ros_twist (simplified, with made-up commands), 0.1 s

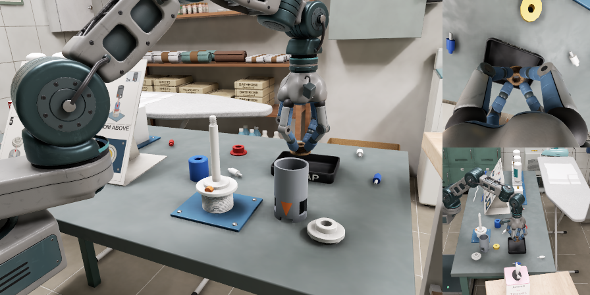R 624 -314 74, 0 0 -100, 37 93 0, 26, tips 0 -22 157, 23 0 157, 0 23 157, -23 0 156. Base. Camera -99 -521 328, 82 47 -33, 48 -87 -5

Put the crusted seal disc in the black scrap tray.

twist: {linear: {x: -0.012, y: -0.010, z: -0.060}, angular: {x: 0.00, y: 0.00, z: 0.00}}
gripper: {position: 0.011}
thumb: {thumb_x: 0.000, thumb_y: 0.000, thumb_z: 0.000}
index: {index_x: 0.000, index_y: 0.000, index_z: 0.000}
middle: {middle_x: 0.000, middle_y: 0.000, middle_z: 0.000}
ring: {ring_x: 0.000, ring_y: 0.000, ring_z: 0.000}
cmd_vel: {linear: {x: 0.000, y: 0.000}, angular: {z: 0.00}}
